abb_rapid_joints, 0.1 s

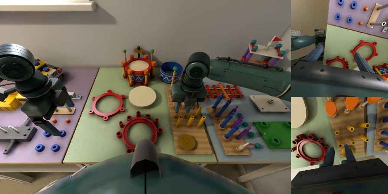R joints 75 41 -84 110 78 -90 67, 420 -148 123, 0 0 -100, 1 -100 0, 32. L joints 77 71 -76 130 88 -93 -31, 343 269 185, 1 -1 -100, 100 0 1, 100. Torso joints 367. Base. Head 0 48. Camera 108 0 545, 67 0 -74, 0 -100 0
T_ROB_R: MoveAbsJ [75.1,41.3,-83.7,109.7,78.4,-90.3,67.4], vmax, fine, tool0;
T_ROB_R: g_MoveTo 31.8;
T_ROB_L: MoveAbsJ [76.9,70.9,-75.7,130.2,87.5,-93.4,-31.4], vmax, fine, tool0;
T_ROB_L: g_MoveTo 100.0;
Set_torso [367.4];
Set_base [0.0,0.0,0.0];
Set_head [0.0,48.0];

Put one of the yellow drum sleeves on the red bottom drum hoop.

T_ROB_R: MoveAbsJ [72.2,41.8,-86.0,110.1,74.7,-87.0,68.0], vmax, fine, tool0;
Set_base [-0.1,0.0,0.0];
